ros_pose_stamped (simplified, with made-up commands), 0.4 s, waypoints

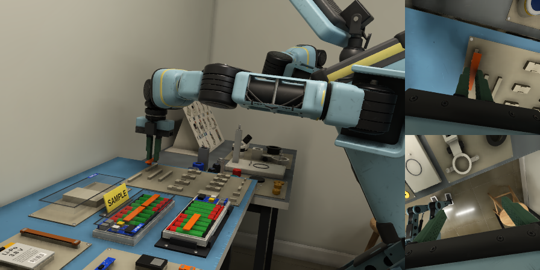R 305 -546 205, 0 0 -100, 0 -100 0, 110. L 669 133 41, 0 0 -100, -99 -14 0, 13. Base. Camera 80 1151 341, 38 -91 -18, -91 -40 9
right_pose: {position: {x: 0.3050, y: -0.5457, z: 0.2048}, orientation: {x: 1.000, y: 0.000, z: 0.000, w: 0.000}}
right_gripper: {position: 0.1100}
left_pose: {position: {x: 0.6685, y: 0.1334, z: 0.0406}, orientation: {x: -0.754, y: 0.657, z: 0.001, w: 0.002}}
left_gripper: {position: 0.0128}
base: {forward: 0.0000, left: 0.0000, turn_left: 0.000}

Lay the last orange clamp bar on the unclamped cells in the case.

right_pose: {position: {x: 0.3048, y: -0.5457, z: 0.2049}, orientation: {x: 1.000, y: 0.000, z: 0.000, w: 0.000}}
left_pose: {position: {x: 0.6130, y: 0.1855, z: 0.0706}, orientation: {x: -0.755, y: 0.656, z: 0.001, w: 0.000}}
left_gripper: {position: 0.0070}
base: {forward: -0.0003, left: 0.0002, turn_left: 0.000}
